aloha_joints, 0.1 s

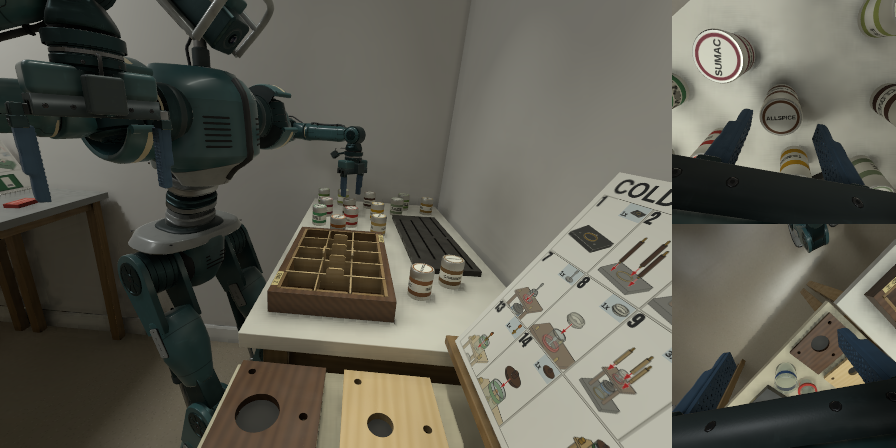R joints 107 93 -76 133 -68 113 -120, 258 -361 263, -1 0 -100, 26 97 0, 110. L joints 105 121 -108 125 81 -91 -18, 213 497 90, 0 0 -100, 39 92 0, 66. Torso joints 426. Base. Camera 649 -575 347, -39 86 -32, 90 43 5
[1.831, 2.113, -1.878, 2.182, 1.414, -1.582, -0.315, 0.60, 1.876, 1.620, -1.327, 2.322, -1.182, 1.978, -2.098, 1.00, 0.426, 0.000, 0.000, 0.000]

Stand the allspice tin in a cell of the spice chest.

[1.844, 2.120, -1.896, 2.193, 1.410, -1.576, -0.310, 0.60, 1.877, 1.620, -1.326, 2.321, -1.181, 1.979, -2.099, 1.00, 0.425, 0.000, 0.000, 0.000]
